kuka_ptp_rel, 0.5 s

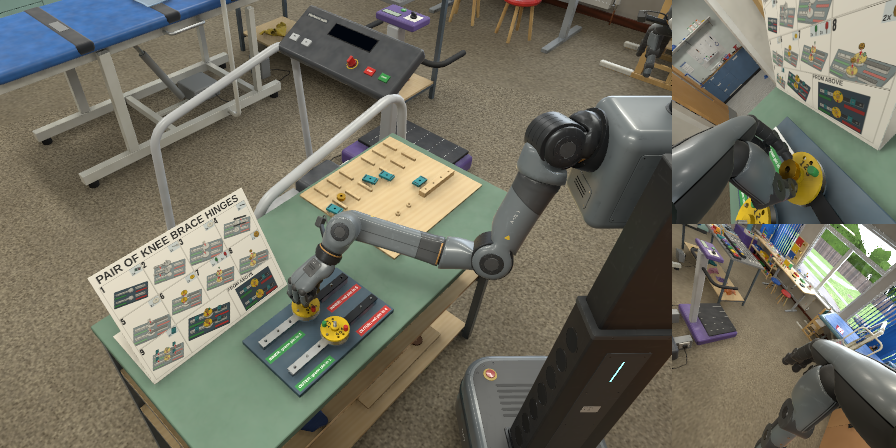R joints 86 79 -53 120 -102 99 -102, 472 -155 475, 0 -1 -100, 94 -34 0, 96, tips 17 -13 122, 29 106 123, 6 107 125, -18 107 121. L joints -16 13 68 88 -12 -75 59, 0 745 84, -1 -1 -100, 59 -81 0, 11, tips 15 -27 123, 25 -64 125, 6 -44 72, -13 -40 63. Torso joints 770. Base. Camera -823 680 1142, 72 -1 -70, -1 -100 0

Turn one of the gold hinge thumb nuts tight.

R: PTP_REL {A1 0.06, A2 -0.10, A3 -0.02, A4 -0.09, A5 -0.02, A6 0.06, A7 -0.01}
L: PTP_REL {A1 -22.88, A2 6.80, A3 -6.64, A4 0.78, A5 58.02, A6 20.00, A7 -63.02}
L: GRIP(0.0)
L: SET_thumb({thumb_x 0.8, thumb_y -0.9, thumb_z -0.3})
L: SET_index({index_x 0.9, index_y 1.6, index_z -0.3})
L: SET_middle({middle_x 0.0, middle_y -0.1, middle_z -4.9})
L: SET_ring({ring_x -0.1, ring_y -1.0, ring_z -4.9})
